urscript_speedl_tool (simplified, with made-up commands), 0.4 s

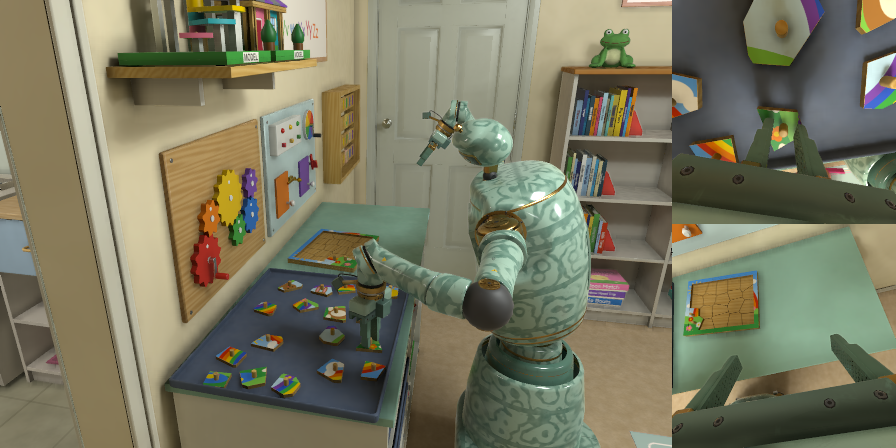R 314 388 1750, -54 83 14, 24 0 97, 110. L 75 657 989, 0 100 -1, 63 1 78, 26. Base. Camera 686, 0 34 94, 100 1 0

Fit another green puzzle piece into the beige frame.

right: speedl(in_tool([0.000, 0.000, 0.000, 0.00, 0.00, 0.00]), a=5)
right: rq_move(0)
left: speedl(in_tool([0.000, 0.001, 0.002, 0.00, 0.00, 0.00]), a=5)
left: rq_move(254)
set_base([0.000, 0.000, 0.000])
